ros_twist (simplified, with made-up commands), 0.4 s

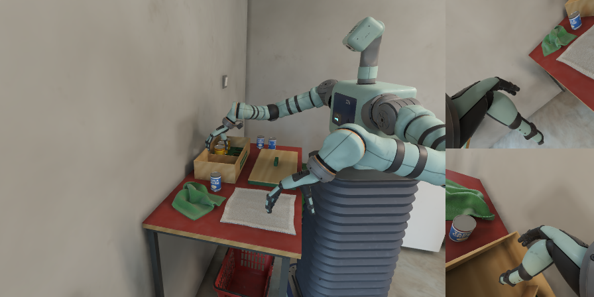R 588 -133 150, 0 0 -100, 100 7 0, 69, tips 13 -1 104, 18 80 105, 4 80 105. L 406 472 212, 0 0 -100, -98 20 0, 81, tips 13 10 103, 18 -89 104, 3 -90 105. Base. Camera 577 1002 564, -1 -94 -34, -100 1 0

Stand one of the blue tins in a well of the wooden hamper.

right_twist: {linear: {x: 0.014, y: 0.231, z: -0.015}, angular: {x: 0.00, y: -0.01, z: -0.34}}
right_gripper: {position: 0.069}
right_thumb: {thumb_x: 0.000, thumb_y: 0.000, thumb_z: 0.000}
right_index: {index_x: 0.000, index_y: 0.000, index_z: 0.000}
right_middle: {middle_x: 0.000, middle_y: 0.000, middle_z: 0.000}
left_twist: {linear: {x: 0.000, y: 0.001, z: 0.000}, angular: {x: 0.00, y: 0.00, z: 0.00}}
left_gripper: {position: 0.081}
left_thumb: {thumb_x: 0.000, thumb_y: 0.000, thumb_z: 0.000}
left_index: {index_x: 0.000, index_y: 0.000, index_z: 0.000}
left_middle: {middle_x: 0.000, middle_y: 0.000, middle_z: 0.000}
cmd_vel: {linear: {x: 0.000, y: 0.000}, angular: {z: 0.000}}
